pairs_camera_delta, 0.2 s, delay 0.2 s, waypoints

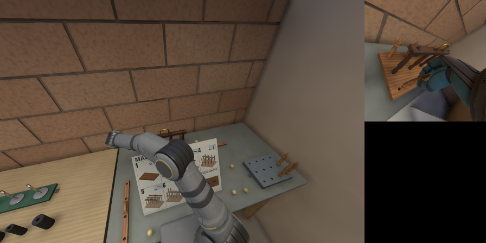R -208 162 692, 4 77 64, 69 -49 54, 11, tips 13 28 104, 20 53 105, 6 49 104. Base. Camera 719, 0 -79 -61

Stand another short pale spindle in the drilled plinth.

position x=+0 y=+11 z=+9 rotation rx=+0.0 ry=-0.1 rz=-0.1 grip=-11 thumb thumb_x=+1 thumb_y=+6 thumb_z=-1 index index_x=-1 index_y=-3 index_z=-1 middle middle_x=+0 middle_y=-2 middle_z=-1
